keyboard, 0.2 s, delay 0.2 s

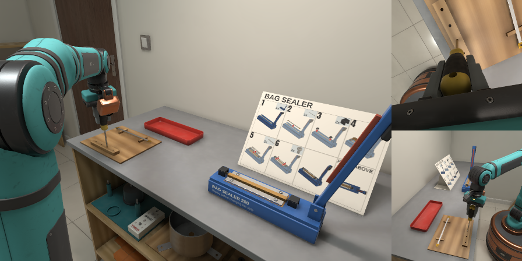R -349 361 862, -6 99 14, 77 -4 64, 31. Base. Camera 518, 1 42 91, 100 -2 0

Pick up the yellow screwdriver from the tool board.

> r5 s1 x31
